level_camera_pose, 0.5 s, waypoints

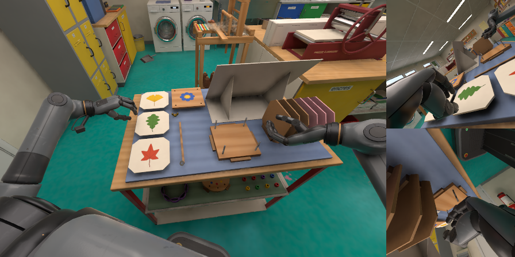R 290 364 359, -45 3 89, -60 73 -33, 16, tips 17 31 123, 25 63 124, 6 63 125, -14 63 121. L -270 433 470, 48 83 29, -71 56 -43, 20, tips 17 -28 124, 25 -65 124, 6 -65 124, -14 -66 121. Base. Head 17 48. Camera 518, 0 74 67, 100 0 0
R572591340455503589440573467016t500500500i500500500m500500500r500500500 L432608368548583529429556457020t500500500i500500500m500500500r500500500 B500500500 E500500

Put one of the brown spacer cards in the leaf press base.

R582599335478519596409531473016 Lt501500500
